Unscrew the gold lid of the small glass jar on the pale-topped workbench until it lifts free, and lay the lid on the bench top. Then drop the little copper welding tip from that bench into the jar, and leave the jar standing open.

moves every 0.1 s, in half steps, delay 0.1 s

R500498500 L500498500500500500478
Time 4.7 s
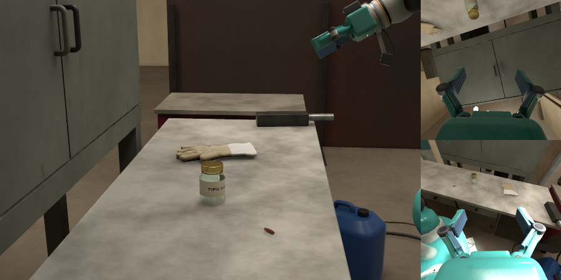C517 R660549632405529489484487598096e756514582 L555538547414550510473473407096e640524480

R491504499500498500500 L493502503500498496500
R477514496498496501500 L481506506501492491500
R455530495496492502500 L463516515501484482500
R434546492495488504500 L443528524503476471500
R421556491493486505500 L428538530505472465500
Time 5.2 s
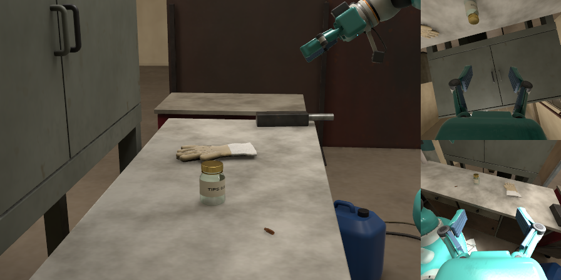C517 R653554630405528484480488597096e755512589 L550541549420559504479477405074e640518487

R416560489493486505500 L422546532505470465500
R417560487495486504500 L423550529507470465500
R419558488495488504500 L425552529507470465500
R421556487495488504500 L428556530508470467500
R420556485495486504500 L428562530509472468500
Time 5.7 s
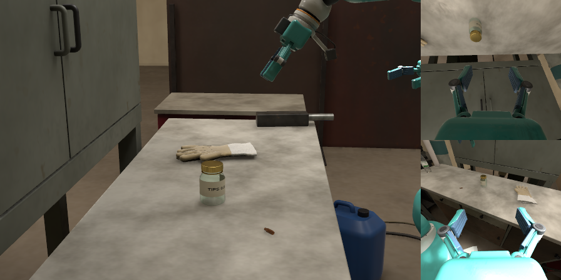C517 R630570627408523470467493594096e734508620 L529554558446583488501487401074e619507516

R419558486493486505500 L431564526511474469500
R416558485493486505500 L434566523512474471500
R417558482493486505500 L437570521513474473500
R419558481495486504500 L439574519513476473500
R419558481495486504500 L444576516514478475500
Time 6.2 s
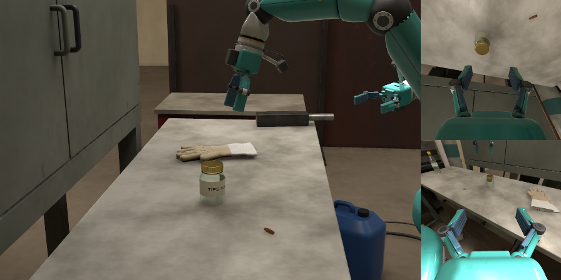C517 R607587623412518456454497589096e702516641 L510574565476596488523494403074e591517537

R416558480493486505500 L450578514514478477500
R417556478494484507500 L459572510513480479500
R419556477493486505500 L472562505513484484500
R422556474493486505500 L483546501511488489500
R422554469495488504500 L493528499506492493500
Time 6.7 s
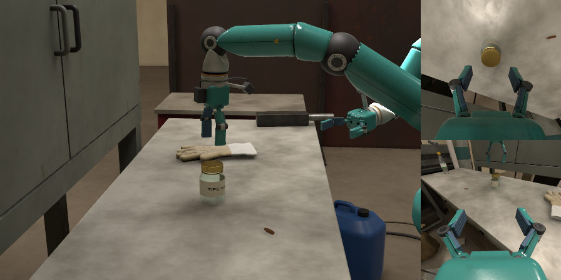C517 R584604617419512442442500581096e674535648 L499594568498600498540499408074e569539547

R430548471497492503500 L497512499
R443540472 L499502498
R460528477
R476516484
R488506492500500500500
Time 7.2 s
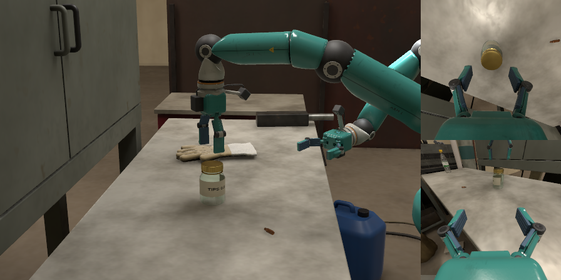C517 R568616610422509438438500578096e657552645 L498597568500600500542500409074e567544547

R495500498
hold
hold
hold
hold
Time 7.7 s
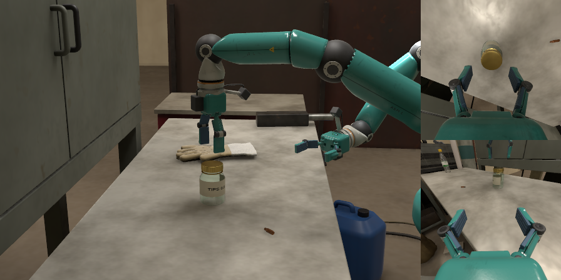C517 R567617610422509438437500578096e655553644 L498597568500600499542500409074e567543547

R502496499 L502496499
R502494499 L502494499
hold
hold
L501500497502500499500
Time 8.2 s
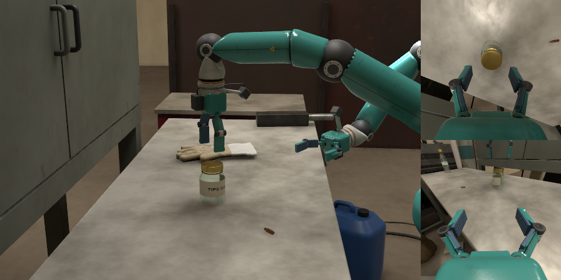C517 R567616610422509438437500578096e655553644 L498597568500600499542500409074e567543547

L501510497
L501522497
L504538498500502500500
L503546497501504502500
L501538497
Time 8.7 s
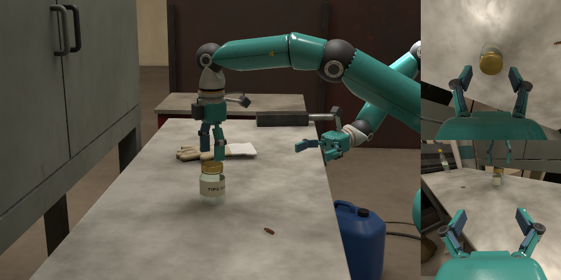C517 R567616610422509438437500578096e655553644 L499604568500600500541500409074e567543546

L501524497
L500514500
L500506500
hold
hold
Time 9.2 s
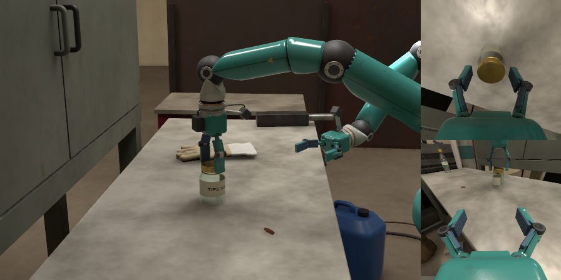C517 R567616610422509438437500578096e655553644 L498610568500600500540500409074e567543545

hold
L502498499500500500460
L502498499500500500460
L499496498500500500460
hold
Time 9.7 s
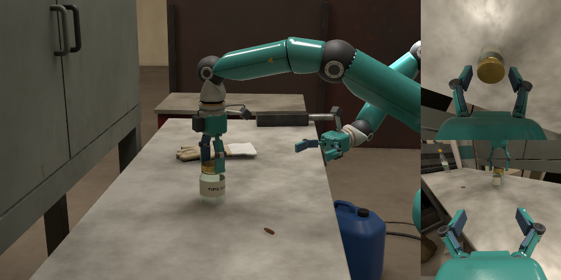C517 R567616610422509438437500578096e655553644 L499610568500600500540500409071e567543545

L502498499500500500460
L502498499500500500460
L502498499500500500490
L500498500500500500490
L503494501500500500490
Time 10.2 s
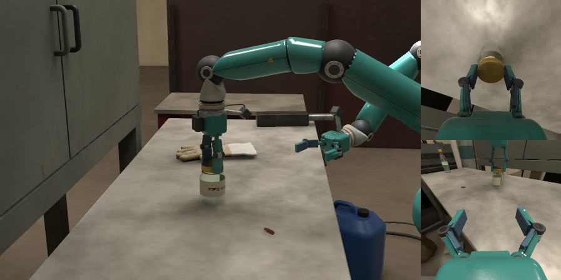C517 R567616610422509438437500578096e655553644 L498610568500600500540500409052e567543545

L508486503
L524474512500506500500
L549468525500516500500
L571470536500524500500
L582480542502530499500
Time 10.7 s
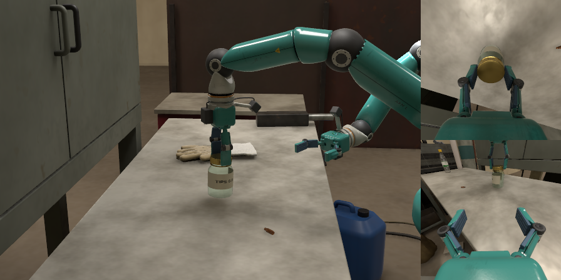C517 R567616610422509438437500578096e655553644 L506605572499600500533500406054e571537544

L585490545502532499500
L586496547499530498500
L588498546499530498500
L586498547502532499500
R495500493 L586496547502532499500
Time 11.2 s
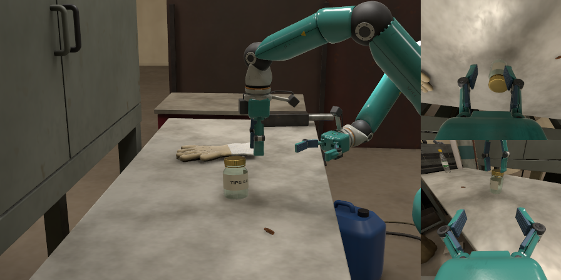C517 R567616610422509438437500578096e655553644 L530604584499600500504500400054e583523543

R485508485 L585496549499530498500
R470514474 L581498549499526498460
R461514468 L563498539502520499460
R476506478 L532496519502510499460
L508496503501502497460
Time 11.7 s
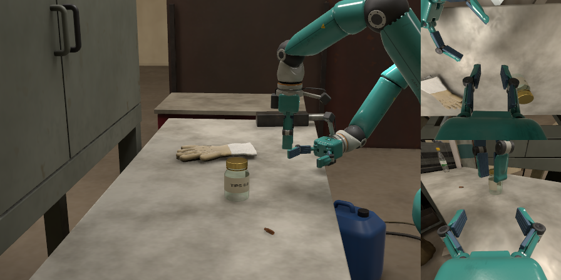C517 R561619604423509437437500578096e651557640 L550603596499600500479500402037e592517545

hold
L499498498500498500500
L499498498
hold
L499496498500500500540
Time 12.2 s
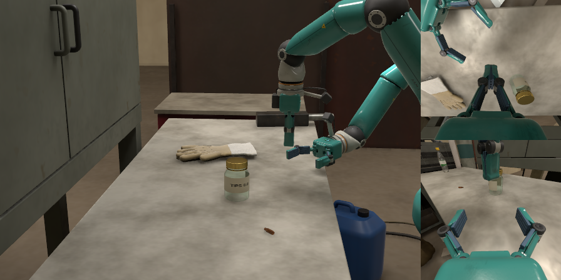C517 R560619604422509438437500578096e650557639 L550603596500600500480500402000e592517545

L493488494500496500540
L481482486500490500540
L457484470500484500540
L434492456500478500540
L420496448500474500540
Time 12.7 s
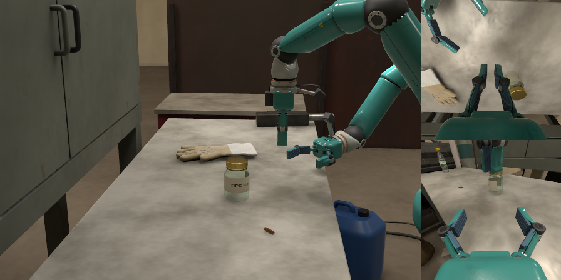C517 R560619604422509438437500578096e650557639 L543601592500600500489500401021e591517544

L420498447500472500540
L422498448498472501532
L426498451498474501500
L435498458500480500500
L450498467501484502500
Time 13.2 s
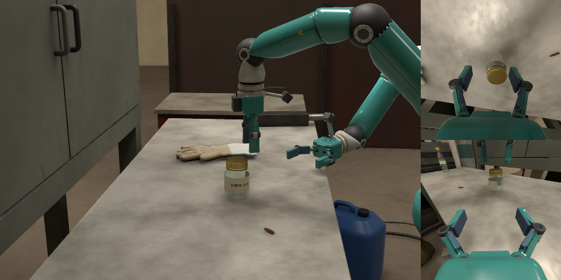C517 R560619604422509438437500578096e650557639 L521601578501600500515500401074e582524542

L467498477499488503500
L481496486498492501500
L491496493
hold
hold
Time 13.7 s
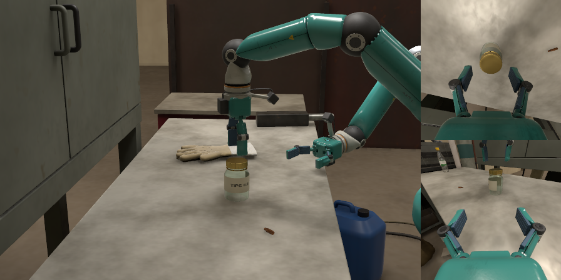C517 R560619604422509438437500578096e650557639 L514601574501600500522500403074e578529542

hold
L500512500
L500526500500502500500
L499534498
L499532498
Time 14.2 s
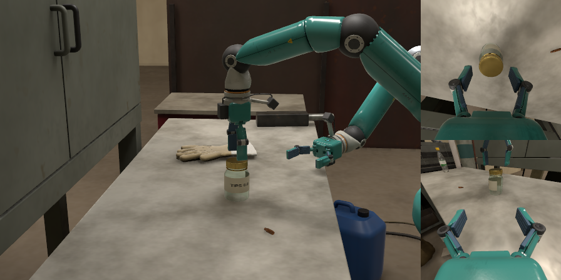C517 R560619604422509438437500578096e650557639 L514605574500600500522500402074e577529543

L501520497
L502508499
L502502499
L500500500
hold
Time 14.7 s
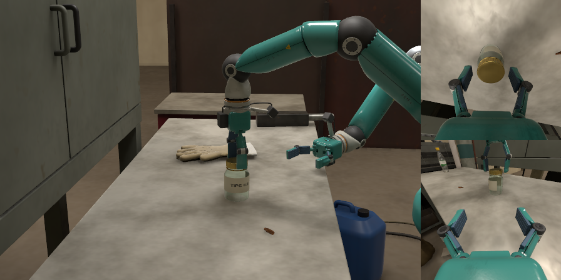C517 R560619604422509438437500578096e650557639 L514609574500600500522500402074e576531543

hold
L502496499501500502460
L502496499501500502460
L502498499500500500460
hold
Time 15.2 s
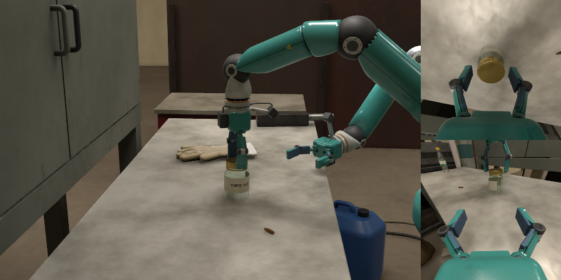C517 R560619604422509438437500578096e650557639 L514609574500600500522500402070e576530543

L499498498500500500460
L499496498500500500460
L502496499500500500490
L502496499500500500490
L502494499500502500490
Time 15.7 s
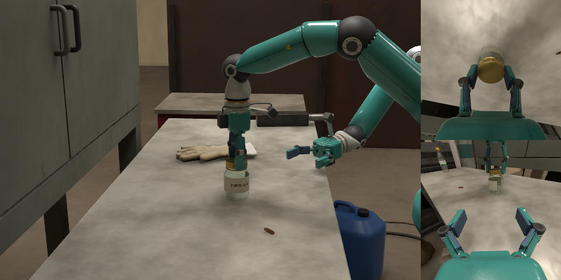C517 R560619604422509438437500578096e650557639 L514610574500600500522500402052e576531543

L505488502
L516478508500504500500
L542470524500512500500
L566468540500522500500
L581478551500528500500
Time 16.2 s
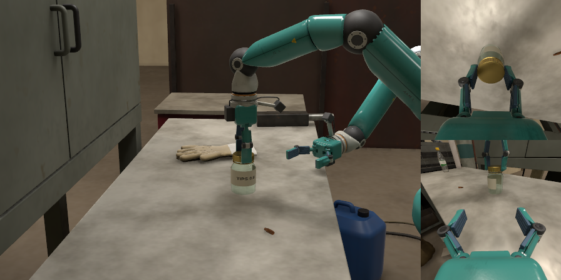C517 R560619604422509438437500578096e650557639 L520605577500600500514500401052e579527543

L588488552502530499500
L589494554502530499500
R499498498 L587496555501528497500
R493500492 L585496554499526498500
R485504485 L574496549500524500500
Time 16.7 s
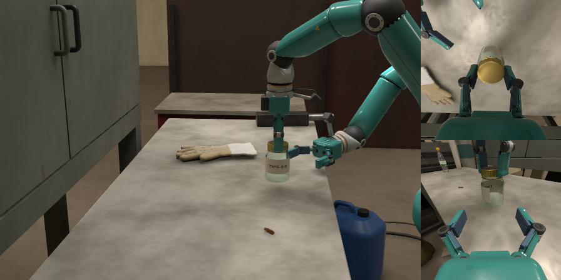C517 R560619604422509438437500578096e650557639 L544603592500600500487500401052e589518544

R479504481 L556498536502514499500
R479502481 L536498524
R483500485 L519496514501502497500
R491498493 L509496507
L505496502500500500500
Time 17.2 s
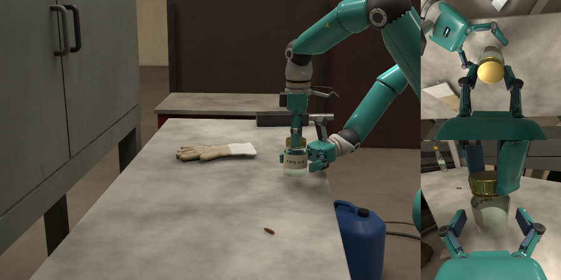C517 R555621600422509438437500578096e647560635 L556603600500600500477500403052e593516546

R501498497
hold
hold
R501498497500500500460
R501496497500500500460
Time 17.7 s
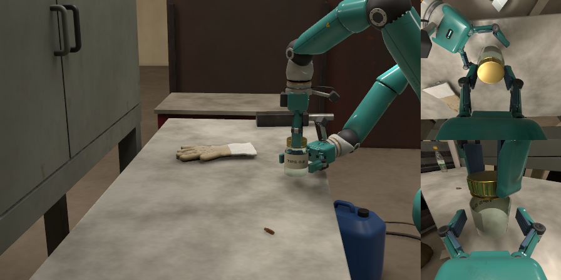C517 R555621599422509438437500578096e646560635 L556603600500600500477500403052e594516546

R500496500500500500460
R500496500500500500460
R502498499500500500460
R502498499500500500460
R501498497501500502490
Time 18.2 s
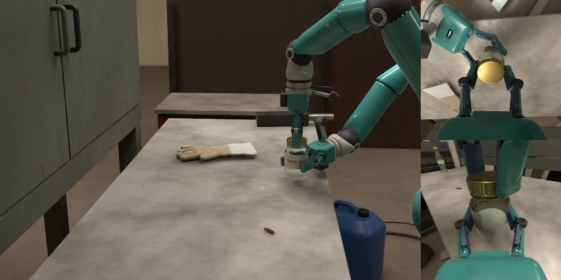C517 R555621599422509438437500578061e646560635 L556603600500600500477500403052e594516546

R502498499501500502490
R501498497500500500490 L500496500500496500500
L500496500500478500500
L500496500500454500500
L500496500503424501500
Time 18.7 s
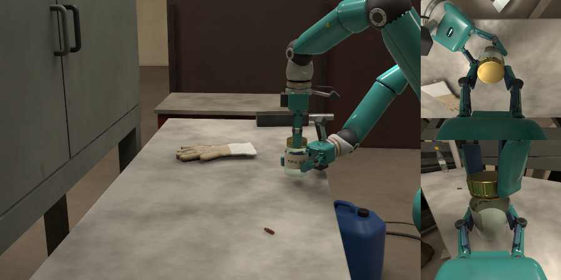C517 R555621599423509437436501577061e646561635 L556603600500600499487499401052e594516546

L500496500503402501500
L500496500500396500500
L500496500500396500500
L500496500500396500500
R502496499 L502494499502396499500
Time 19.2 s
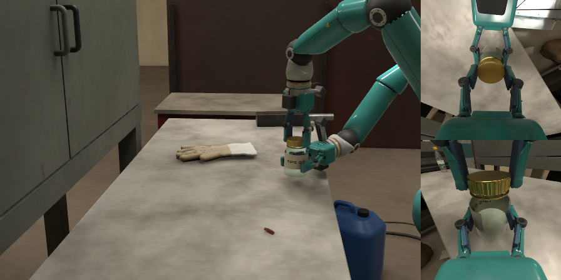C517 R555621599422509438438500578061e646560635 L556603600500600500571500429052e594516546

L502496499502398499500
L502496499500398500500
L500496500500396500500
L500496500500396500500
L500496500502398499500
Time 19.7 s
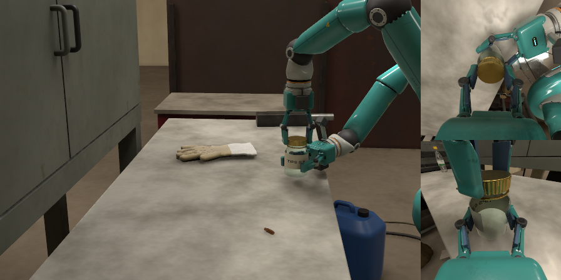C517 R555621599422509438438500578061e646560635 L556603600500600499598500520052e594516546

L502496499503398501500
L502496499501396502500
L502496499500396500500
L500496500502398499500
L500496500502398499500
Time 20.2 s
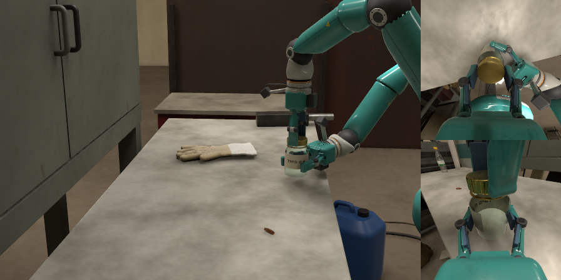C517 R555621599422509438438500578061e646560635 L556603600500600499538501592052e594516546

L502496499503396501500
L502496499503396501500
L500496500502398499500
L500496500502398499500
L500496500500396500500
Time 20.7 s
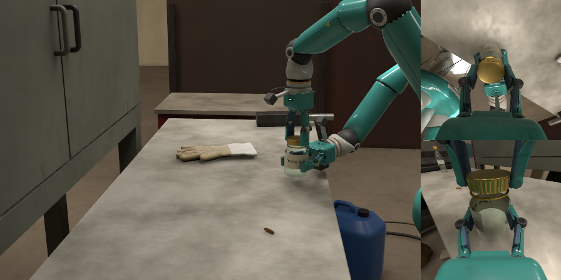C517 R555621599422509438438500578061e646560635 L556603600501600500445500583052e594516546

L502496499501396502500
L502496499501398502500
L500496500503400501500
L500496500502414499500
L502496499500434500500
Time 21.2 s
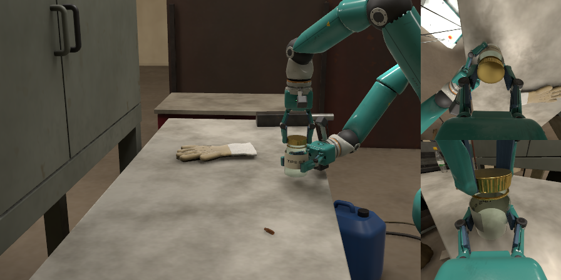C517 R555621599422509438438500578061e646560635 L556603600500600500400500502052e594516546

L502492499500464500500
L502488499
L500490500500498500500
hold
hold
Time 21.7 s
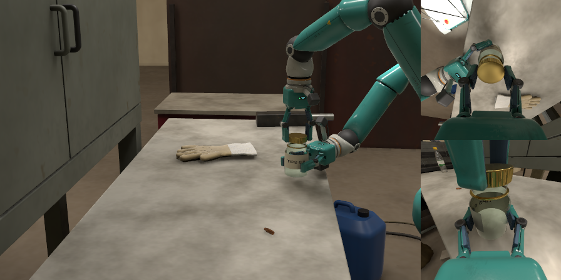C517 R555621599422509438438500578061e646560635 L556601600500600500402500479052e594515546

L501486497
L500474494500504500500
L491466473500526500500
L482468451500550500500
L477480438500566500500
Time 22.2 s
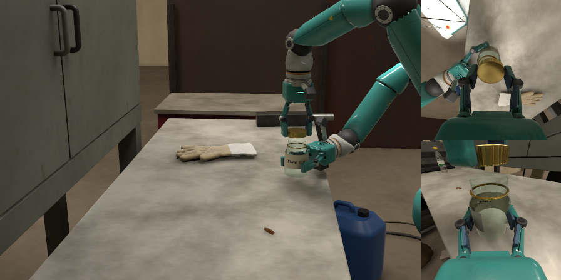C517 R555621599422509438438500578061e646560635 L554596597500600500400500493052e596514543

L475496434500576500500
L474510437500582500500
L476522441499582503500
L481536449499582503500
L485548459498582501500
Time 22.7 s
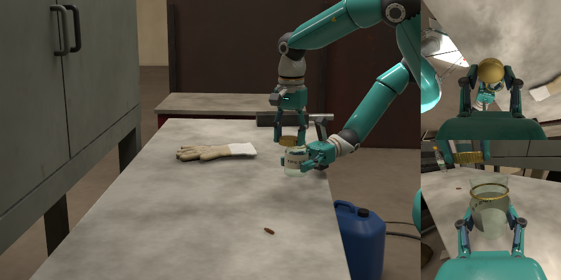C517 R555621599422509438438500578061e646560635 L547599580500600501421500562052e597513535

L490558470500582500500
L491564478500582500500
L492564481499582503500
L495564483501578502500
L496566484501566502500
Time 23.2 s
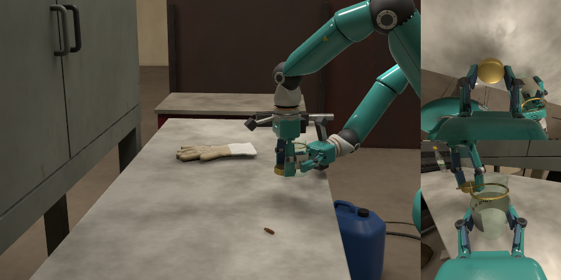C517 R555621599422509438438500578061e646560635 L545616573500600500488500599052e591517535

L496564484500550500500
L498550490500526500500
L498532496
L501516497
L502506499
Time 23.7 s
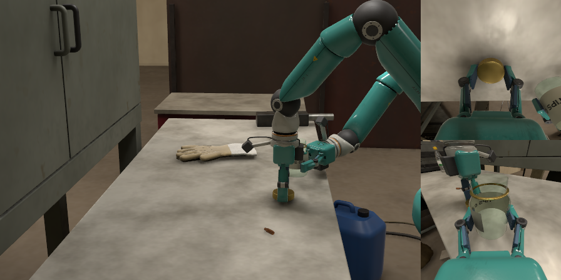C517 R555621599422509438438500578061e646560635 L544630570500600500518500598052e584522537

hold
hold
hold
L500498500500500500522
hold
hold
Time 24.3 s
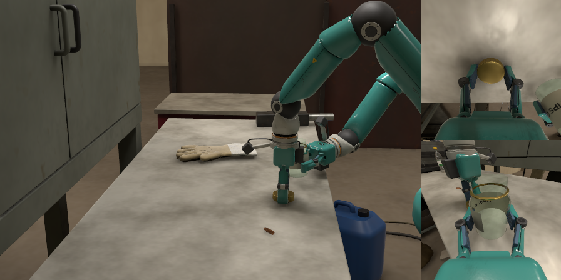C517 R555621599422509438438500578061e646560635 L544631570500600500518500598055e584523537

hold
hold
hold
L501488497500502500500
L501470497499502503500
L499450483501508508500
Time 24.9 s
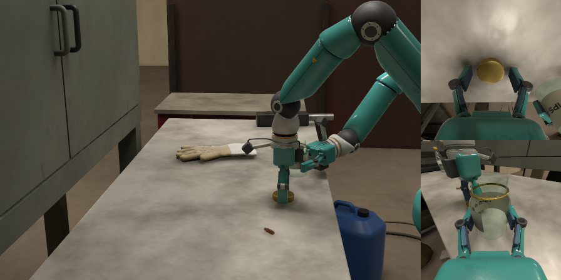C517 R555621599422509438438500578061e646560635 L544630570500600500518500598075e584522537

L495436457504516516500
L489442427507522521500
L487464406507524523500
L487482399507524521500
L488488403507524521500
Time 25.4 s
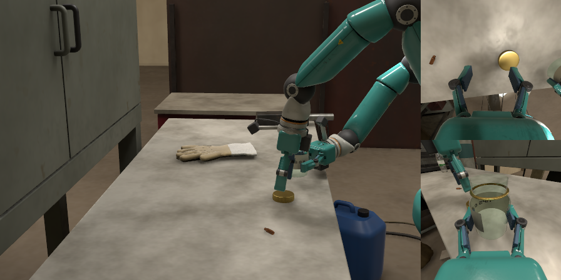C517 R555621599422509438438500578061e646560635 L541618556486599506533499594074e598514526

L488490414508520519500
L491492426506518515500
L493494436505516513500
L494494442505514511500
L492494445505514511500
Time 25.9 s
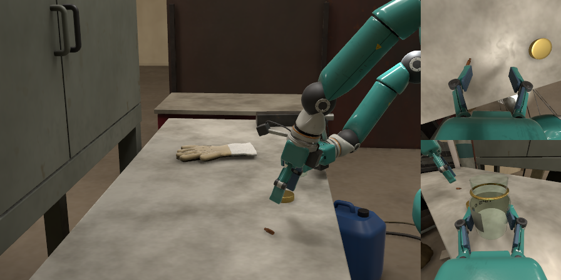C517 R555621599422509438438500578061e646560635 L538616534472594517550499587074e606511519

L492496443505516511500
L489504446506514510500
L487514458506512510500
L488518475506512508500
L490516491502508506500
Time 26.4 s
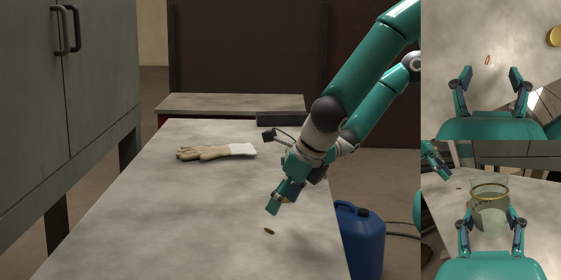C517 R555621599422509438438500578061e646560635 L535617519466590527561499580074e604513516

L494512500502504504500
hold
hold
hold
hold
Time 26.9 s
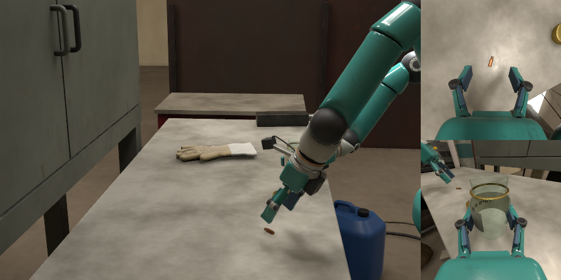C517 R555621599422509438438500578061e646560635 L534620518464588530564500577075e601515514

hold
L501498502
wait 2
L500496500
hold
L500498500500500500460
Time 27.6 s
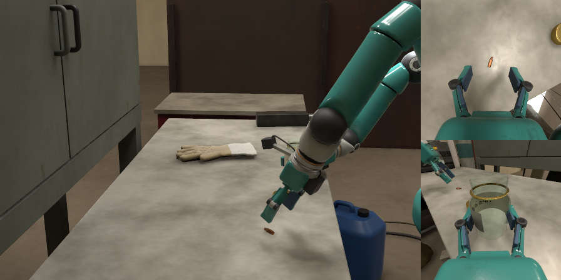C517 R555621599422509438438500578061e646560635 L534620519464588530564500577075e601515514

L496508502500500500460
L492520506500500500460
L487530512500500500463
L486534512
L487528510
